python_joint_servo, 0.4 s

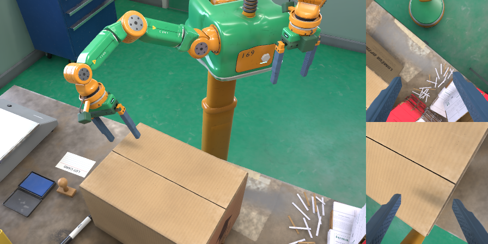R joints 8 121 -48 61 -22 85 -22, 235 -472 1130, 20 33 -92, -49 -78 -38, 80. L joints 147 -15 -127 37 -19 109 -134, 329 -24 1297, 0 0 -100, 0 100 0, 80. Torso joints 916. Camera 899 -520 1850, -66 23 -72, 34 94 -1
right.servo_j([0.132, 2.103, -0.832, 1.056, -0.392, 1.481, -0.376])
right.gripper.move(0.080)
left.servo_j([2.562, -0.267, -2.218, 0.654, -0.327, 1.904, -2.338])
left.gripper.move(0.080)
torso.move(0.916)

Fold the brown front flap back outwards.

right.servo_j([0.025, 2.046, -0.811, 0.929, -0.364, 1.383, -0.149])
left.servo_j([2.563, -0.264, -2.218, 0.659, -0.327, 1.903, -2.338])
